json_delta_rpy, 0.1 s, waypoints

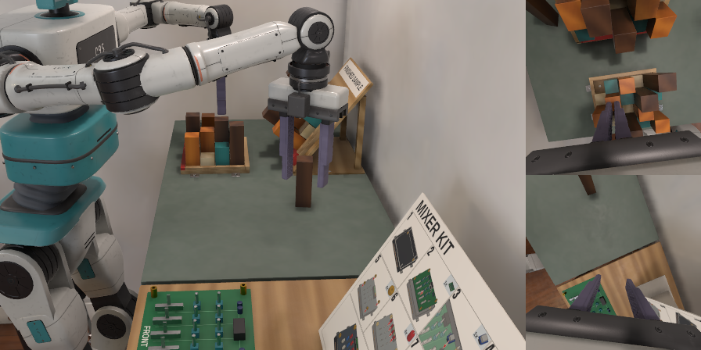R 606 -234 229, 0 0 -100, 93 -36 0, 58. L 327 393 132, 1 0 -100, 20 -98 0, 7. Camera 663 -1207 675, -12 90 -42, 99 14 1

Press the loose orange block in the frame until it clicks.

{"right": {"position": {"x": 0.1, "y": 0.0, "z": 0.0}}, "left": {"position": {"x": 0.2, "y": -0.4, "z": 0.0}, "rotation": {"roll": -0.4, "pitch": 0.6, "yaw": 0.0}, "grip": 0.00}}
